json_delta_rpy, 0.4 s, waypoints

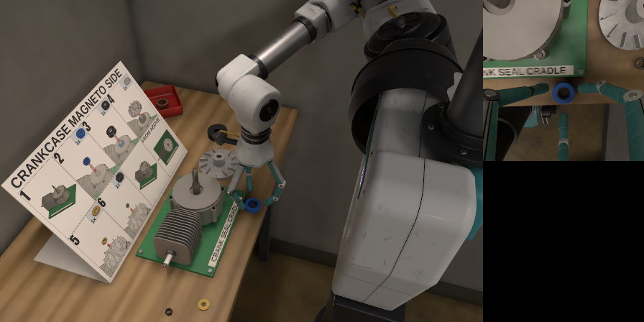R 265 -272 39, 1 -1 -100, -49 -87 1, 52, tips 0 -32 200, 28 16 199, -28 16 199. Base. Camera 81 346 815, 23 -67 -71, -94 -33 0

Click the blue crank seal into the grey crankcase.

{"arm": {"position": {"x": 0.3, "y": 0.2, "z": -18.8}, "rotation": {"roll": 0.0, "pitch": -0.2, "yaw": 0.0}, "thumb": {"thumb_x": 0.0, "thumb_y": -0.1, "thumb_z": 0.0}, "index": {"index_x": 0.1, "index_y": -0.5, "index_z": 0.0}, "middle": {"middle_x": 0.4, "middle_y": 0.0, "middle_z": 0.0}}, "base": {"forward": -0.1, "left": 0.0, "turn_left": 0.0}}
